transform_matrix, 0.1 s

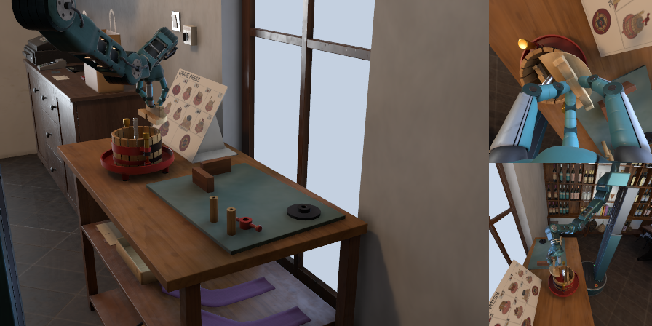R 391 518 232, 6 17 -98, 69 -71 -8, 11, tips 0 -9 148, 19 11 153, -8 5 148. Base. Camera 67 -1293 678, 32 88 -34, 94 -34 0
matrix: 0.717 0.695 0.055 0.391 0.679 -0.714 0.171 0.518 0.158 -0.085 -0.984 0.232; gripper: 0.011; thumb: 0.000 -0.009 0.148; index: 0.019 0.011 0.153; middle: -0.008 0.005 0.148
base: 0.000 0.000 0.000

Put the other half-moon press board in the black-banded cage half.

matrix: 0.755 0.655 0.034 0.367 0.642 -0.749 0.166 0.529 0.134 -0.103 -0.986 0.220; gripper: 0.000; thumb: 0.000 -0.004 0.145; index: -0.003 -0.002 0.140; middle: 0.001 0.000 0.142
